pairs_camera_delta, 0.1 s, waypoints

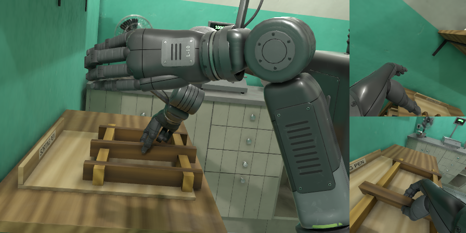R -85 86 1111, -50 85 18, -6 -24 97, 20, tips 15 29 124, 24 64 125, 7 64 125, -10 43 56, -20 38 54. L -61 -80 565, -44 9 89, 90 5 44, 96, tips 15 12 123, 21 -106 124, 4 -106 125, -13 -107 122, -28 -104 102. Base. Camera 406, 11 -97 -22

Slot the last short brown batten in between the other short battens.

R: position x=-2 y=+14 z=+3 rotation rx=+0.0 ry=+0.0 rz=-0.1 grip=-14 thumb thumb_x=+3 thumb_y=+26 thumb_z=-10 index index_x=-3 index_y=-14 index_z=-5 middle middle_x=-2 middle_y=-13 middle_z=-6 ring ring_x=+0 ring_y=+0 ring_z=+0 little little_x=+1 little_y=+0 little_z=+0 | L: position x=+0 y=+0 z=+0 rotation rx=+0.0 ry=+0.0 rz=+0.0 | base forward=+1 left=+1 turn_left=+0.0
